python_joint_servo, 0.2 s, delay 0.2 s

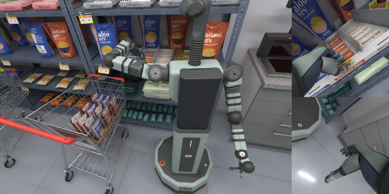R joints -16 13 8 44 16 84 27, -213 -355 482, -19 -13 -97, 94 -30 -14, 81, tips 13 -10 103, 18 89 104, 3 90 105, -11 90 102. L joints 148 77 39 111 52 -9 -57, 478 333 962, -3 -26 -97, -99 14 0, 13, tips 12 -26 105, 20 -52 106, 5 -52 105, -8 -34 54. Torso joints 673. Base. Camera -725 169 1631, 74 11 -67, 8 -99 -8
right.servo_j([-0.279, 0.219, 0.146, 0.772, 0.273, 1.474, 0.477])
right.gripper.move(0.081)
right.move_thumb(0.013, -0.010, 0.103)
right.move_index(0.018, 0.089, 0.104)
right.move_middle(0.003, 0.090, 0.105)
right.move_ring(-0.011, 0.090, 0.102)
left.servo_j([2.587, 1.335, 0.687, 1.931, 0.908, -0.162, -0.990])
left.gripper.move(0.013)
left.move_thumb(0.012, -0.026, 0.105)
left.move_index(0.020, -0.052, 0.106)
left.move_middle(0.005, -0.052, 0.105)
left.move_ring(-0.008, -0.034, 0.054)
torso.move(0.673)
base.move(0.000, 0.000, 0.000)

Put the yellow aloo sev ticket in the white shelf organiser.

left.servo_j([2.663, 1.311, 0.722, 1.914, 0.975, -0.216, -0.975])
left.gripper.move(0.014)
left.move_ring(-0.008, -0.034, 0.055)
